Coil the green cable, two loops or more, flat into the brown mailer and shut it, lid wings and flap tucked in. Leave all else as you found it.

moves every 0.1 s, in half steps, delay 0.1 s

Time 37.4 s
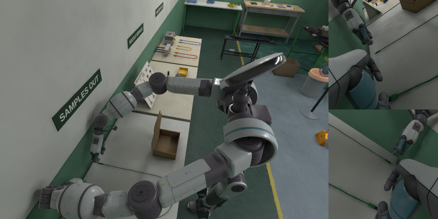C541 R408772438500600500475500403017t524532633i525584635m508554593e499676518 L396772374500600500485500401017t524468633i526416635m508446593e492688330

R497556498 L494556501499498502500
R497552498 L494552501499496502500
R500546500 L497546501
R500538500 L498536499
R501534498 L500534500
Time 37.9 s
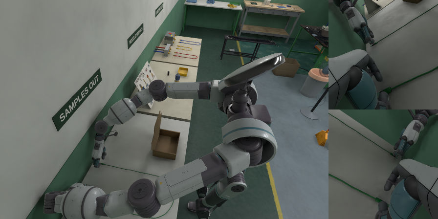C541 R408787438500600500475500403017t524532633i525584635m508554593e500688514 L395787374500600500488500401017t524468633i526416635m508446593e491696337

R501532498 L501532503498500499500
R499528502e501510488 L499526502
R500522500e500506490 L500520500
R500512500e501506496 L501516496
R501514498i500500501 L501516496i500499501
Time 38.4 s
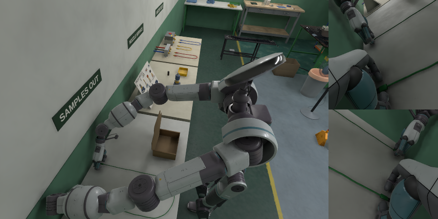C541 R408793437500600500475500403016t524532633i526584634m508554593e501693511 L395792374500600500488500401016t524468633i526417634m508446593e490700344

L499516497i500499502
R500512500 L499516497t500500501i499498503
Ri500500502 Li499498502
Rt501501501 Lt501497500i500501501m500500498
Rt500505500i500496501 Lt501493498i501506499m500501496
Lt501489497i501510498
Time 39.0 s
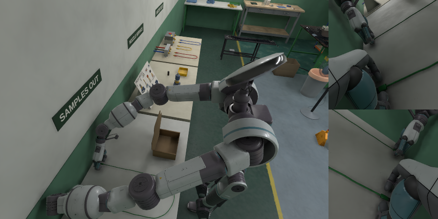C541 R408793437500600499475499403016t524532633i526584634m508554593e501694510 L395793374500600500488500401015t524467632i526417633m508446592e490701346

R498512499502500501500 Lt501490498m501500496
Ri500497502 Lt501493499i501506500m501500496
Ri500497502 Lt501496500i501505501m500500496
Ri500497502 Lt500496499m500500496
Rt500502501i500497502 Lt500495499i500507500m500500496
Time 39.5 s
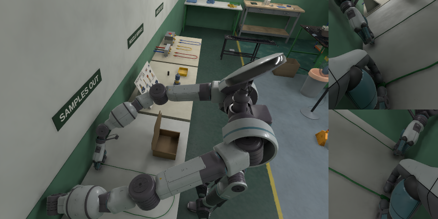C541 R408793437500600500475499403009t524537633i526579634m508554593e501693510 L395793375500600500488500401000t525456630i527425631m509446585e490701345

Rt500503500i500497501 Lt500494499i501508499m500500496
Ri500496501 Lt500493498m500500497
Rt500503500i500496501 Li501509498m500499497
Rt500503500 Lt500492497
Ri500497502 Lm500498499
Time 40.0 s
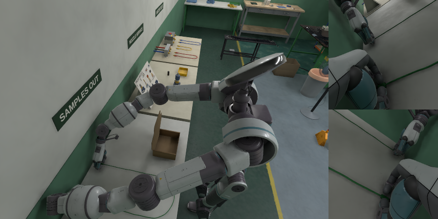C541 R408793437499600500475499403004t524540633i527575634m508554593e501693510 L395793375500600500488500401000t525456631i527425633m509446580e490701345

Rt500503500i500497501 Lt501492497
Rt500503500i500497501
Rt500504500i500496501
hold
Rt501500500i500500501
Rt501502498i500499499m500500498
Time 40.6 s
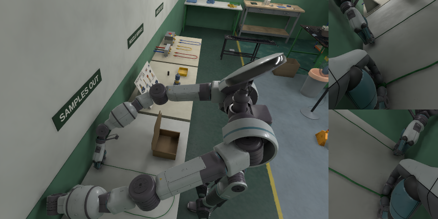C541 R408793437499600500475499403000t523544633i527571635m508554593e501693510 L395793375500600500488500401001t525456631i527425633m509444579e490701344

Rt501503498i500497499m500500496
Rt501503499
Rm500500497
Rm500500498
Rt500503499m500500498
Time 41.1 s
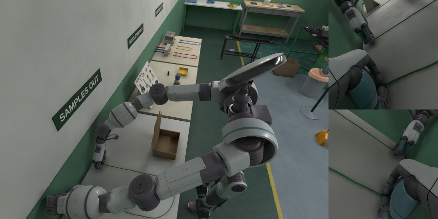C541 R408793437499600500475499403000t524544632i527571634m509554589e501693510 L395793375500600500488500401001t525456631i527425633m509444579e490701344

Rm500500498
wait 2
R498504503t501504499i501496499m500500499 L498506496
R498496503 L498500496
R499490502t501505498i501494498m500500498 L498492496i502510496
R500482500t501506497i501494497 L499484497
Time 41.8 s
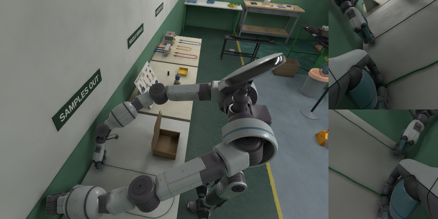C541 R408793437500600500475500403000t524545633i528570635m509554586e501693511 L395792374500600500488500401001t525456632i527426634m509444579e490700343

R502478501t501507497i501493497m500500498 L501478498t501490496i502511495e501480484
R503474499t501508497 L504474501e502478482
R505468496502500501500i501492496m500501498 L504468501501500503500e508476467
R505458493501498506500t501509496i501491495 L504458498503502507500e514472447
R507440490502498508500 L508438496503504509500e520460431
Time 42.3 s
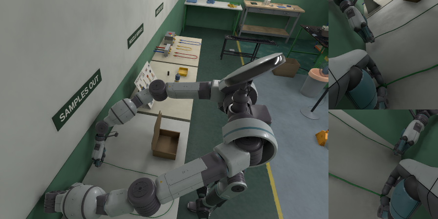C541 R408785437498600501475500403000t524545633i527570635m509555583e500687514 L395785374499600499488499401001t525456632i527426635m509444579e491694336

R511422488502498511500t502510495i502490494m500500498 L512422496502504511500e526452423
R509404487503496514500 L512406496503504514500e529448425
R512408486504496512500t502511495i502489494m500500498 L514406497504504512500e530452435
R513414487502496511500 L514412497504504512500e528458441
R509408487503496514500e506418519 L511410495503506514500e528458444
